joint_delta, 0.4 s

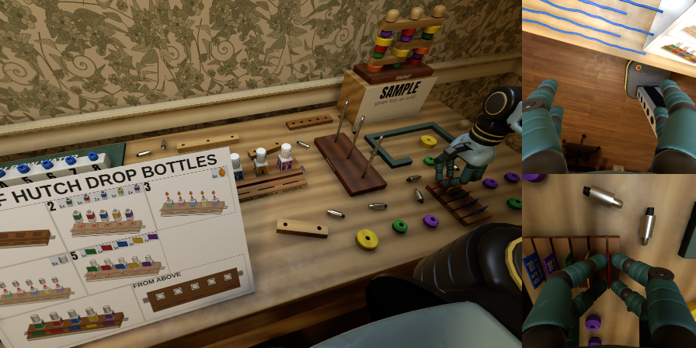R joints 95 113 -100 80 89 -85 -20, 228 -686 46, -1 0 -100, 98 -22 -1, 3, tips 18 -9 131, 19 10 131, -19 10 131, -19 -10 131. L joints 31 114 -14 119 -62 97 -69, 328 402 242, 0 0 -100, 0 -100 0, 112, tips 19 66 131, 19 -66 131, -19 -66 131, -19 66 131. Torso joints 682. Base. Head -30 48. Camera 119 -41 521, 58 -34 -74, -51 -86 0

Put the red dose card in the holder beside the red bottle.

R499505495504501508499497t500506498i500492497m500493497r500508497 L499500501500500500501500 B500500500
